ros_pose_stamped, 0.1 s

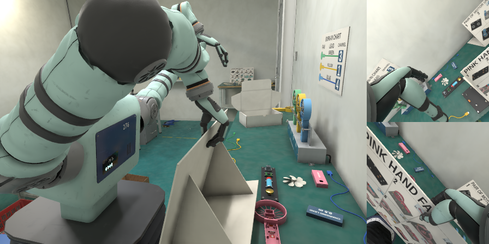R 351 31 285, -34 1 -94, 94 -2 -34, 0, tips 12 33 105, 17 43 105, 7 43 105. L 311 334 461, 0 0 -100, -100 0 0, 81, tips 13 10 103, 18 -89 104, 3 -90 105. Base. Camera 457 -483 485, -30 92 -27, 95 29 -7
right_pose: {position: {x: 0.3506, y: 0.0309, z: 0.2845}, orientation: {x: -0.704, y: -0.689, z: 0.119, w: 0.123}}
right_gripper: {position: 0.0000}
right_thumb: {thumb_x: 0.0124, thumb_y: 0.0328, thumb_z: 0.1047}
right_index: {index_x: 0.0170, index_y: 0.0433, index_z: 0.1045}
right_middle: {middle_x: 0.0066, middle_y: 0.0426, middle_z: 0.1052}
left_pose: {position: {x: 0.3109, y: 0.3342, z: 0.4606}, orientation: {x: 0.707, y: -0.707, z: 0.000, w: 0.001}}
left_gripper: {position: 0.0806}
left_thumb: {thumb_x: 0.0127, thumb_y: 0.0103, thumb_z: 0.1033}
left_index: {index_x: 0.0178, index_y: -0.0890, index_z: 0.1043}
left_middle: {middle_x: 0.0035, middle_y: -0.0895, middle_z: 0.1052}
base: {forward: 0.0000, left: 0.0000, turn_left: 0.000}

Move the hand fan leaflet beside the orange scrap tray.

right_pose: {position: {x: 0.3630, y: 0.0307, z: 0.2789}, orientation: {x: -0.704, y: -0.689, z: 0.119, w: 0.123}}
right_gripper: {position: 0.0003}
right_thumb: {thumb_x: 0.0114, thumb_y: 0.0493, thumb_z: 0.0976}
right_index: {index_x: 0.0171, index_y: 0.0368, index_z: 0.1010}
right_middle: {middle_x: 0.0037, middle_y: 0.0361, middle_z: 0.1017}
left_pose: {position: {x: 0.3109, y: 0.3345, z: 0.4605}, orientation: {x: 0.707, y: -0.707, z: 0.000, w: 0.001}}
base: {forward: 0.0000, left: -0.0002, turn_left: 0.000}
